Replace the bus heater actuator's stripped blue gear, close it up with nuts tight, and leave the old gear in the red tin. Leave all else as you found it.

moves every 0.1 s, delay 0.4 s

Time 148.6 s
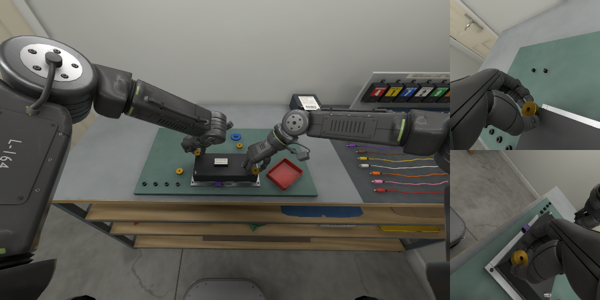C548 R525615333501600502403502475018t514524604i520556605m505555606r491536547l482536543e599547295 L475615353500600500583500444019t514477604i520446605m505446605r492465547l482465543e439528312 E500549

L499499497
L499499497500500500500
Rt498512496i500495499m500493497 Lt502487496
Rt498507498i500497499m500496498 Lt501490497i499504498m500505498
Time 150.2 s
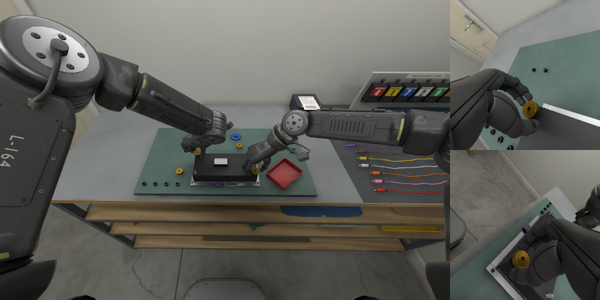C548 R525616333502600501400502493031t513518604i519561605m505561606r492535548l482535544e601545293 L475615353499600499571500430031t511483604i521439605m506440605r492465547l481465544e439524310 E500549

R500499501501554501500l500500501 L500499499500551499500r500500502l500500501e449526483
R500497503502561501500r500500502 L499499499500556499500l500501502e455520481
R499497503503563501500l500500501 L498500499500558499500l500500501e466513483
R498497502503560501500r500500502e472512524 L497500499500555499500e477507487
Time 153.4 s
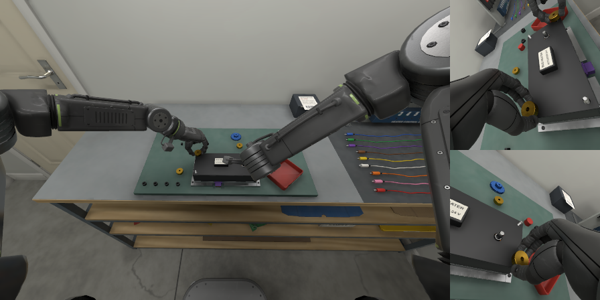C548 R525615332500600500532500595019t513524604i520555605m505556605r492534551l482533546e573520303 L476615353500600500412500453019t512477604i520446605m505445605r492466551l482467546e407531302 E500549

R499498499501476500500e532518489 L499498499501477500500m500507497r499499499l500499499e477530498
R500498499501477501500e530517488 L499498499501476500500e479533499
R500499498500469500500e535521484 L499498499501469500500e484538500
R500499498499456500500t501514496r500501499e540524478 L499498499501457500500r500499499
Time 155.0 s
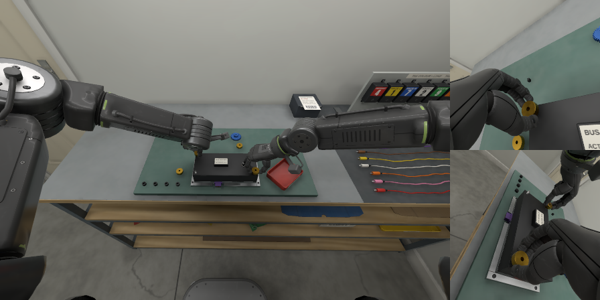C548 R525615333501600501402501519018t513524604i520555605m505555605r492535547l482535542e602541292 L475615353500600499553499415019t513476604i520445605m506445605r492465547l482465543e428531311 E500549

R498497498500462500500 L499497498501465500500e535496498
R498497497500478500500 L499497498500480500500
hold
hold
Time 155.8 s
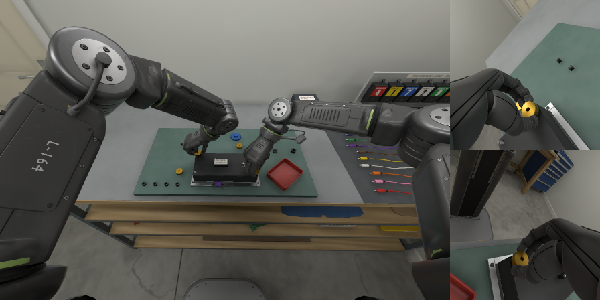C548 R525615332499600500427500432019t513524604i520555605m505555605r492535547l482535542e590549301 L475615353500600500599500488019t512477604i520446605m506445605r492465547l482465543e452526310 E500549

hold
hold
R499498499500502500500t499513496i499494498m500493497 L499498498501501500500t502488497m500506498r500499499
R499498499500506500500t500506499i500497500m500497499 L499498498501506500500t501494499i499503499m500503499
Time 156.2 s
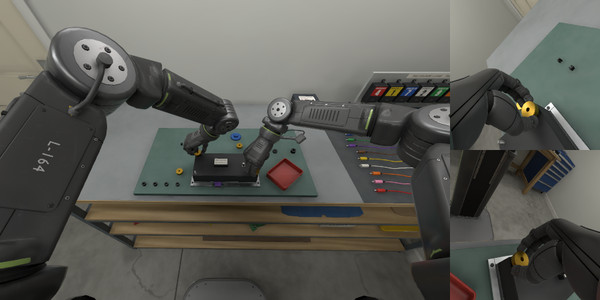C548 R525615332500600500427500432019t513524604i520555605m505555605r491536547l482535542e590549301 L475615353499600499599500488019t512477604i520446605m506445605r492465547l482465543e452526310 E500549

R499498499500519500500t500499500i500501500m500501500 L499498498500519500500t500501500i500499500m500499500r500501500
R499498499501534500500t500499500i500501500 L498498499500535500500i500499500r500501500
R499499498501548500500t500499500i500502500m500502500e528490480 L498499498499548500500t499502500i500498500m500498500e468492498
R499500498500556500500t500498500i500502500m500502500 L499500498499556500500t499502500i500498500m500498500e452501499
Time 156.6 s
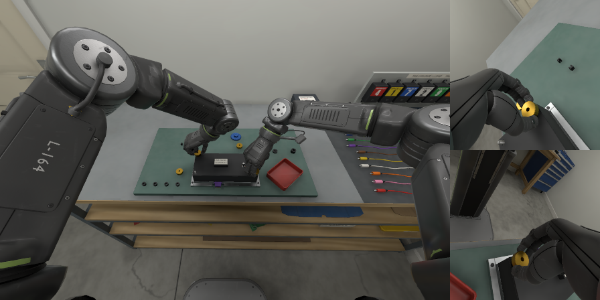C548 R525615332500600500426500433019t512524604i520555605m505555605r491536547l482535542e591549301 L475615353499600500599501487019t512477604i520446605m506445605r492464547l482465543e452526310 E500549

R499500499500560501500t501496500i500504500m500504500 L500500499500560499500t499503500i500496500m500496500e444506498
R498500500500561501500i500504500m500505500r500499504l500499503 L500501499500560499500e440511495
R498499499501554502500m500503500r500499503 L500500498500554499500t500502500i500497500m500497500r500500501l500500501e440517493
R498498497500545502500r500498506l501498505e491460498 L500500498500546499500i500498500r500501503l500500503e443524492
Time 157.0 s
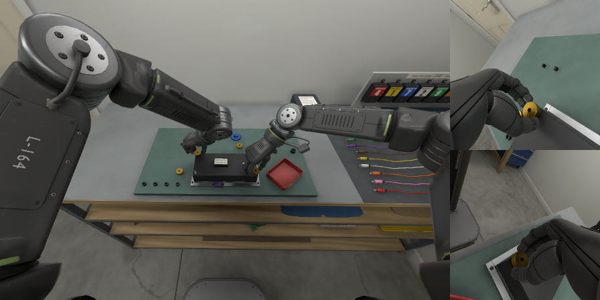C548 R525615332501600501406501467023t512521605i520557605m505557606r491536547l482535542e596548297 L475615353499600499586501449024t513480604i520444605m506443605r492465547l482465543e448523310 E500549

R498498495499538502500t500499500i500501500r500500503l500499502e501489497 L499499499501540499500r500501506l500501503e447528490
R498499496499541501500r500501503l501498503e512521495 L499500499500542499500l501502504e448532487
R499499499501550501500r500500502l501499502e513536497 L499500499500550499500l500501503
R500498503502558501500r500500502 L499500499500556499500r500500502e457518481
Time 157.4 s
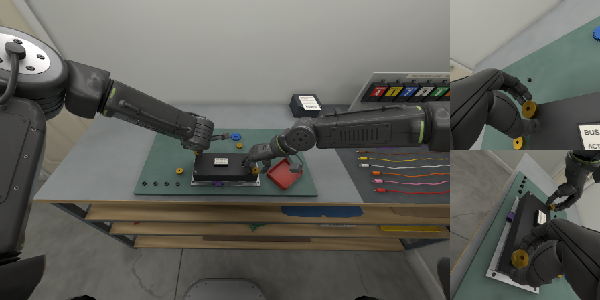C548 R525616333502600501406501533031t513518605i520561605m505562606r491535550l481534545e601537292 L476615353499600499536500407030t512482604i520440605m506439605r492465548l482465543e429526309 E500549

R500496503503562501500l500500501 L498500499500560499500r500500502l500500501e465514482
R499496502503560501500r500499501e478516521 L497500499500558499500l500500501
R499498501502554501500e469505525 L498499501501553498500e489502493
R499499500501549500500l500501501e460490527 L500498503502548498500r500500501e490518497
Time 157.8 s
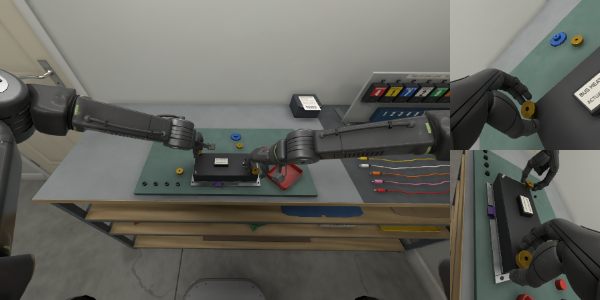C548 R525616331502600498433502574032t513517605i520562605m505562606r491535554l482532549e603538290 L476615353499600499484499401031t512482604i520439605m506439605r492466553l482467548e412534306 E500549

R500499500501549500500e449474529 L501498502501548498500l501501501e489540497
R500499500500553499500e433457528 L500498500501552499500
R500499500500557499500e422448523 L499498498500558498500
R501499500500561498500e420451516 L500498498500561498500
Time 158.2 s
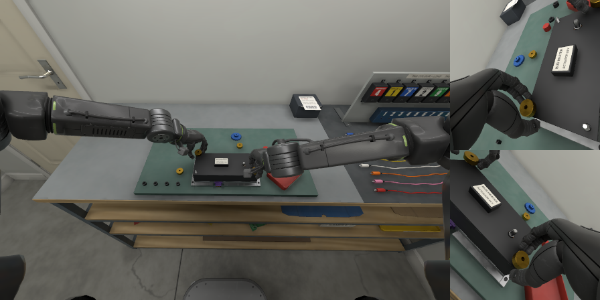C548 R525615332499600500493500600032t513517605i520562605m505562606r491534555l482532549e599544296 L475615353498600499427498431031t512482604i520439605m506439605r492466555l482467549e404536301 E500549

R502498500501558498500e429462508 L501498498499558498500
R502497500501552499500t500502500i500498500m501498500e443476503 L503499498500552498500t501499500i500501500m500501500
R502498499500539499500t500506500i500494500m501494500e461484500 L503499498500539499500t501496500i500504500m500505500
R501498499500524500500 L502499498500524499500
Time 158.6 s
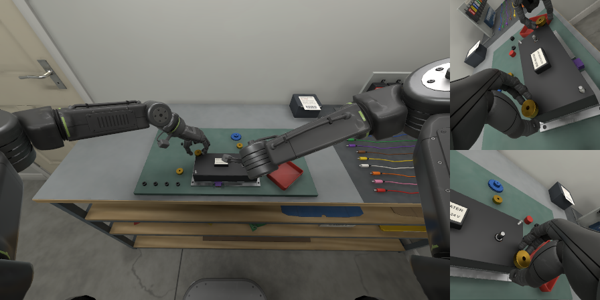C548 R524616332499600500552501586032t513517605i520562605m505562606r491534555l482533550e580533305 L475615353498600500401498485031t512482604i520439605m506439605r492466556l482467550e402549301 E500549

Rt500505500i500494500m500494500e484493499 L501499498500510500500t500496500i500504500m500505500
R500499499500501500500i500494500m500494500 L500499498500501500500t500496500i500504500m500505500
R500499499500486499500t500503499i499498499m499497499e495489496 L500499499500486501500t500499500i500504500m500505500e492495496
R500499498500470499500t501510497i499496498m499496497r500500499l501500499e508492496 L500499499500470501500t500501500i500504500m499500500
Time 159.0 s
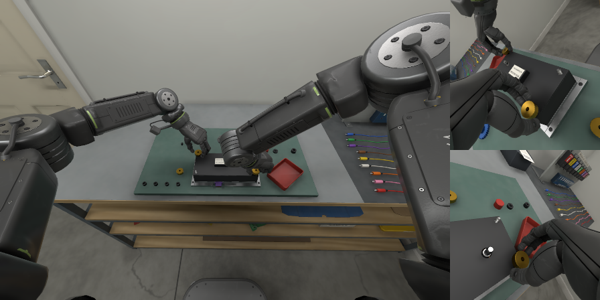C548 R525615332500600501590500543023t513521605i520557606m506557606r491534555l482533550e558522307 L476615353500600500409500542025t513480604i520442605m506442605r492466556l482467550e413556307 E500549

R500499498500454499500t501515495i499494497m499493496r500500497l501500498 L499499499501454501500t500498500i499500500m499502499
R500499498500445500500t501516495i499493498e535495493 L499499499501444500500t501492498i499502499m499505498r500500499l500500499e469479482
R500498498499443500500l501500498e548503492 L500498499501442499500t501487497i499506498m500508497r500500497l500500498
R500498498499445500500t500514496r500500498l501500498e560517492 L500498499501445499500t501486496i499508498m500510497
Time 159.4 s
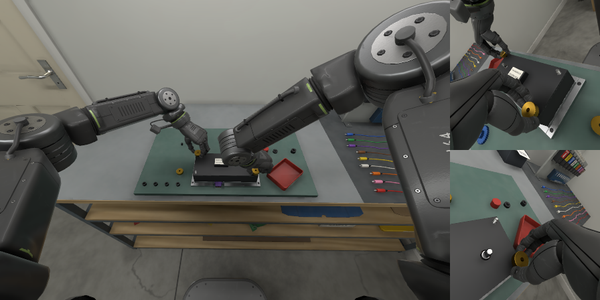C548 R525615332500600501585499552021t513522605i520555605m505555606r491534555l482533550e557519306 L476615353499600500405499532022t513479604i521445605m506444606r492466556l482467550e410555306 E500549

R500499499500449500500r500500498e567527489 L500498499501449499500l501500498e498458496
R500499499501452500500t500513496i499492498r500500498l500500498e568534485 L500498498500452499500i498508498r500500498l501499498e501471499
R501499499501453501500e564536481 L500499497500454499500r500500498e500494497
R500499499501452500500t500513496r500500498l500500498e561536476 L500499498501452499500m500509496r500500498l500500498
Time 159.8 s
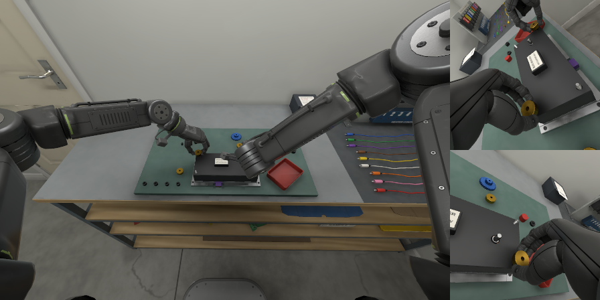C548 R525615333500600500537500593019t513524604i520555605m505556605r492534552l483533547e571519304 L475615353498600500405498469019t513476604i521445605m505444606r492466553l482467548e402546302 E500549

R500499499500447500500e554535473 L500498499502446499500
R501499499500443500500e546529473 L500498499502442499500r500500498l500500498
R501499499500443501500r500501498l500501499e531518479 L500497499502442500500
R501499499501445501500e512500490 L500497499502444500500e531504518
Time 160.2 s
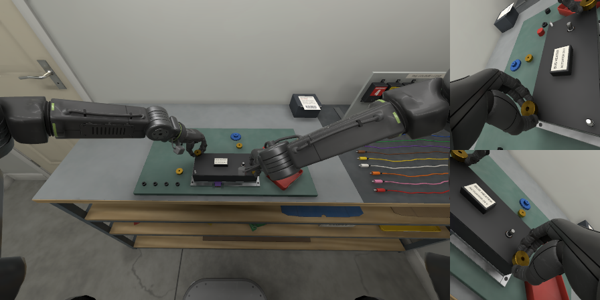C548 R524615332500600500489500599019t513524604i520555605m505556605r492534550l482533546e586527300 L475615353498600498430498429019t513476604i520445605m505444606r492466552l483467546e401539300 E500549

R500498500501450502500e501494498 L499498499502449501500r500499498l500499499e537492519
R499497501501454501500e501510501 L499498499501453501500e544481519
R499498501501456501500 L499498499501455501500e549472517
R499498500500451501500m501492497r500501499l500501499 L499498499500451501500e559468515
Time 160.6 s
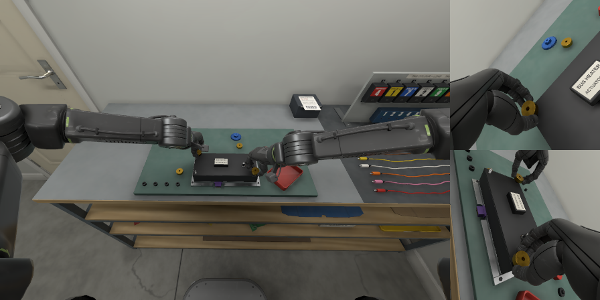C548 R525615332502600499426502567018t512524604i520555605m504556605r492534548l482534544e603537290 L475615353500600499495499400019t513476604i520445605m505445606r492466549l482467544e407544305 E500549

R499498499499444501500 L499498499500444501500e567465511
R499498498499439501500 L499498499501439501500t500487496r499499499l500499499e573469507
R499498498499438501500 L499497499501438501500e569479503
R498498498499444501500 L499496499501445501500e558488500
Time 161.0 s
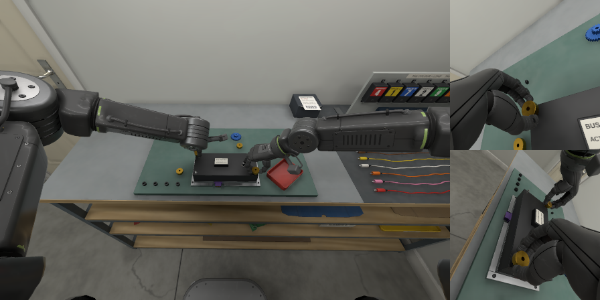C548 R525615333502600501404502527018t512524604i520555605m505556605r492534548l482534544e603539290 L475615353500600499542499409019t514476604i520445605m505445605r492465548l482466544e418539309 E500549

R498498498499454501500 L499497499501456500500t499486496i499506498m499507498r500499499e545495499
R498498498499470500500 L500498498501472500500
L500498498500486500500
L499499498
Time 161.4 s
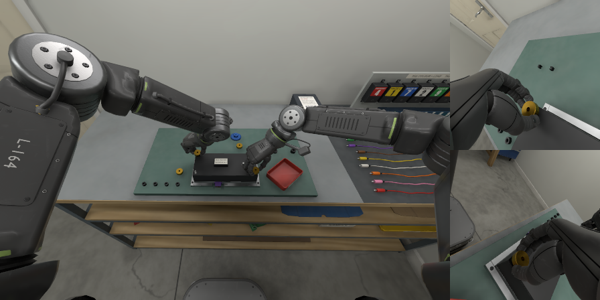C548 R525615333501600501408501460019t512524604i521555605m506556605r492535547l482535543e598549295 L475615353500600499590500457019t514477604i520446605m505446605r491465547l482465543e440528312 E500549

hold
L499500498500500500500
hold
hold
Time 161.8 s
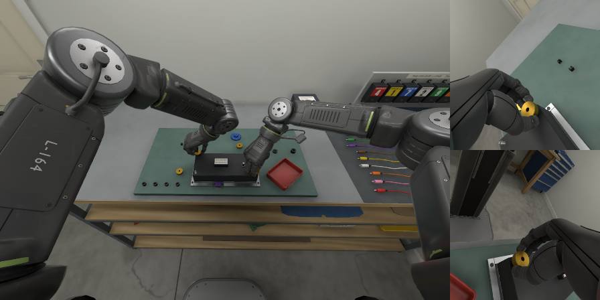C548 R525615332500600500427500432019t512524604i521554605m506556605r492535547l482535543e591551301 L475614353500600500599500487019t513477604i520446605m504446606r492464547l482465543e451526311 E500549

L499499499
hold
R497499498
hold
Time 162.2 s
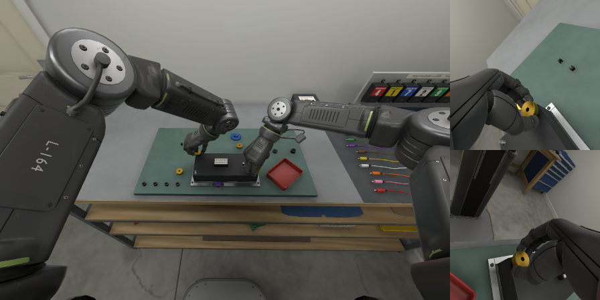C548 R525615332500600500427500432019t512524604i521554605m506555605r492535547l482535543e591551301 L475615353500600500599500488019t513477604i520446605m504446606r492464547l482465542e452527311 E500549

hold
Rt502514496m499494498r499501500
hold
hold
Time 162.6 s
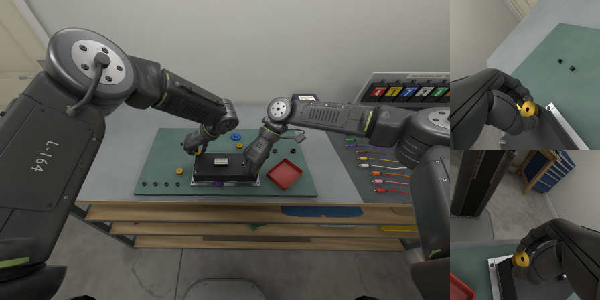C548 R524615332500600500427500432019t512523604i521554605m506555605r492535547l482535543e591551301 L475614353500600500599500488019t513477604i520446605m504446606r492464547l482465542e452527311 E500549

R498498498 Le504499499
R498497498 L499498498
R499496498 L499497498
R499496499 L499496498
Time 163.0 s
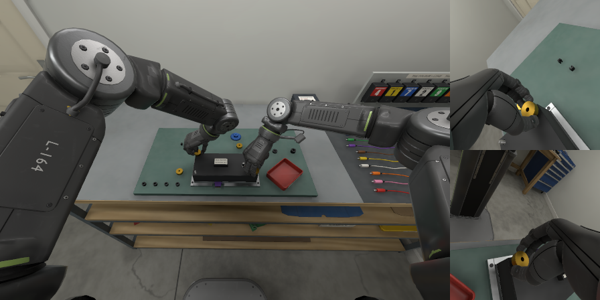C548 R524615332500600500427500432019t513523604i520554605m505555605r491536547l482535543e590551301 L475614353500600500599500488019t513477604i520446605m504446606r492464547l482465542e451527311 E500549

R498495499 L498496499
R498495499 L499495499
R499494499 L499494499
R500494499t499514496i498493498 L500494499
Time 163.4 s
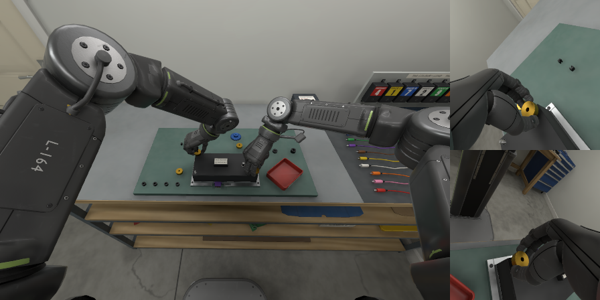C548 R524614332500600500427500432019t513523604i520554605m505555605r491536547l482535543e590551301 L475614353500600500599500488019t513477604i520446605m504446606r492464547l482465542e452526310 E500549

R500494499 L499494499
hold
hold
hold
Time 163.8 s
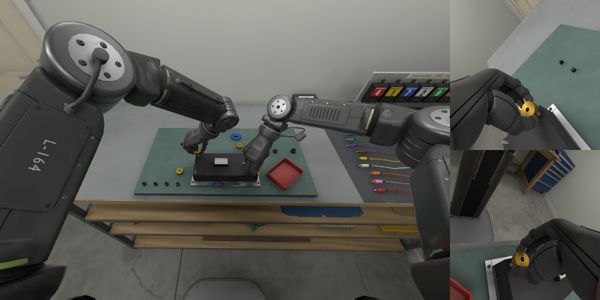C548 R524612332500600500427500432019t513523604i520554605m505555605r491536547l482535543e591550301 L475612353500600500599500488019t513477604i520446605m504445606r492464547l482465542e452525310 E500549

hold
hold
hold
L500500499t499486496m501508496
hold
